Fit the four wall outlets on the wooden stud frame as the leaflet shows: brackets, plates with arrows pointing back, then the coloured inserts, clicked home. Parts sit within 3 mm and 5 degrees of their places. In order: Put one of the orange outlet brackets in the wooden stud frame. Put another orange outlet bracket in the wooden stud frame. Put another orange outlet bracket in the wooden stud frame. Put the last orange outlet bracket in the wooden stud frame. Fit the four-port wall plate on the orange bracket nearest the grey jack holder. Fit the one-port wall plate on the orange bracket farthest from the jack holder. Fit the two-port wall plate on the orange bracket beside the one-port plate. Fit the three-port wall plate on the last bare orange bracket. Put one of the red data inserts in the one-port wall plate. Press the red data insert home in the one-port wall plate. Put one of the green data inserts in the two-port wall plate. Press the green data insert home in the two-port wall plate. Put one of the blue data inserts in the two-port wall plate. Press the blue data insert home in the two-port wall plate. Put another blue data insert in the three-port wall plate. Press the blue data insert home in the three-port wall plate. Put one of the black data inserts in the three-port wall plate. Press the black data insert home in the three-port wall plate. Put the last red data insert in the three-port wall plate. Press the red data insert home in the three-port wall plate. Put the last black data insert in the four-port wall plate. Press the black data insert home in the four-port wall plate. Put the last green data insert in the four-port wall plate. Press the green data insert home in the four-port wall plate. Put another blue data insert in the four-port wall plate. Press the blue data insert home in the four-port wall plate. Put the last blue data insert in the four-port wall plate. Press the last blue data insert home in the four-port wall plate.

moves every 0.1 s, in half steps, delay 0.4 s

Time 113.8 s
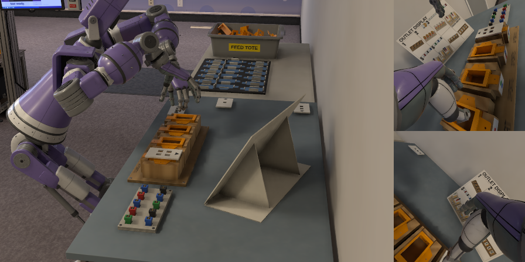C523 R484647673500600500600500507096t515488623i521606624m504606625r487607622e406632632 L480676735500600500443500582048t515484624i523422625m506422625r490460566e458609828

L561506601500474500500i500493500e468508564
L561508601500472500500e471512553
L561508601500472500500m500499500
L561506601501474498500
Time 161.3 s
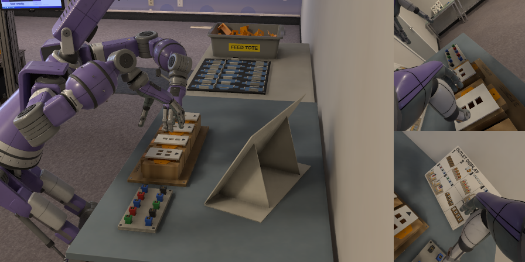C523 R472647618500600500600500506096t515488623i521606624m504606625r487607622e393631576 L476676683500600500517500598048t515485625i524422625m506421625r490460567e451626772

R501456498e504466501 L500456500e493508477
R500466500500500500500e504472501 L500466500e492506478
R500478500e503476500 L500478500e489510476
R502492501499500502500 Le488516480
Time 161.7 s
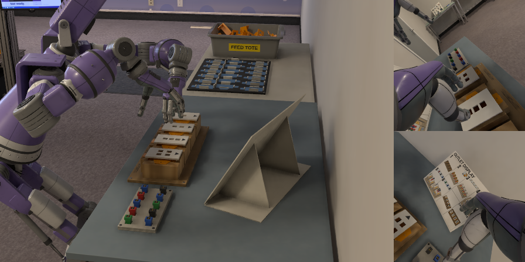C523 R472637618500600500600500506096t515488623i521606624m504606625r487607622e394623577 L477666684500600500518500598048t515485625i524422625m506421625r490460567e450634770

Re503498500 L501502498
hold
hold
hold
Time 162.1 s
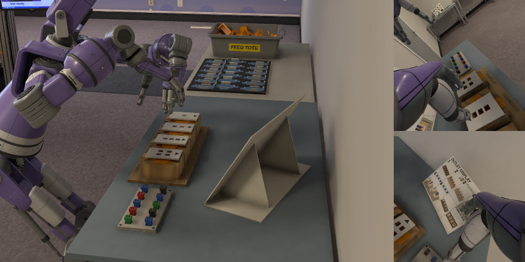C523 R472629618501600500600499506096t515488623i521606624m504606625r487607622e395617577 L477658684500600500518500598048t515485625i524422625m506421625r490460567e449636765

hold
Rr500496501
Ri501500500m501500500r500476499
Ri502500500m502500500r501442481
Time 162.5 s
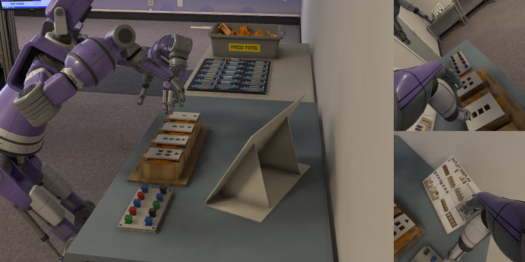C523 R472630618500600500600500506096t515488623i521606624m504606625r487607622e395617577 L477659684500600500518500598048t515485625i524422625m506421625r490460567e448638764

Ri502500500r502441455
Rr503463450
hold
hold
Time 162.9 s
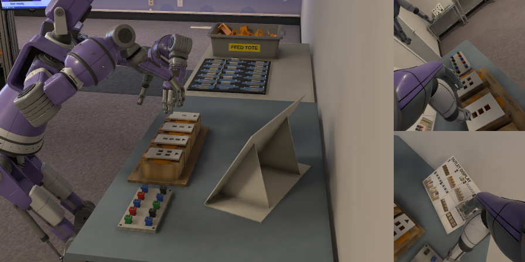C523 R472630618500600500600500506096t515488623i522606624m505606625r487590622e395617577 L477658683500600500518500598048t515485625i524422625m506421625r490460567e448638764

Rr500500494
R497508498500496500500t500504501i501493501m500496500 L496496515500494500500
R492528494501482498500t500509501i501487501m500490500e441458494 L490484558500482500500
R486546492501468498500t500511501i500486501m500488500e412426495 L484474602500472500500
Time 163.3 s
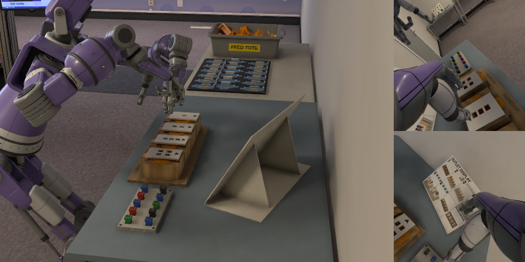C523 R472630618500600500600500506096t515488623i523606624m506606625r490540571e395617577 L477658683500600500518500598048t515485625i524422625m506421625r490460567e448638764

R482552491502462497500t500513500i500488500m500488500e415424502 L481468625500466500500
R481554488502460497500t500512500i500489500m500488500 L480472626499464502500
R484554485505462497500t500513500i500489500m500488500 L481470622500466503500
R484556485504462498500t500514500i500489500m500488500 L481468622502466501500
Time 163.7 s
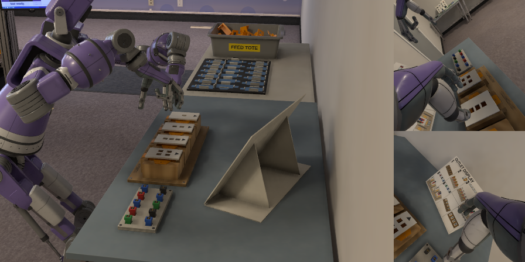C523 R472633617500600500599500514088t515494624i524595626m506599625r490540566e391614576 L476656691500600500510500599048t515485625i524422625m506421625r490460567e447638769

R483556486502462497500t500512500i500488500m500488500 L481468625502466501500
R483554486502462497500t500510500i500489500m500488500 L481470625502466501500
R483556486502462497500t500509500i500494500m500489500 L481470625500464503500
R484556488502462497500t500502500i500496500m500495500 L479468624500464503500
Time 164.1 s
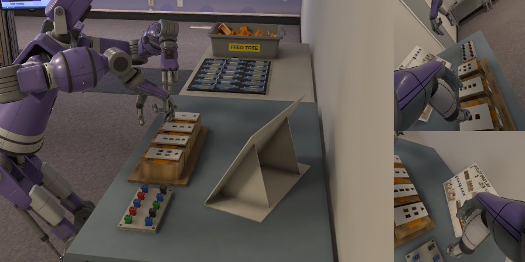C523 R468645615502600503591497541058t515510624i524581626m506584625r490540566e377603577 L472650716500600500486501599048t515485625i524422625m506421625r490460567e437638791

R483554489501462498500t500503500m500497500 L482468620500466500500
R484554488501462498500t500500499 L482470620500466500500
R483558486501460498500t500506499i499497499m500496499r500501499 L481468625502466501500e400458553
R483556486501462498500t500502500i500500499m501500500r500501500 L481470622502466501500
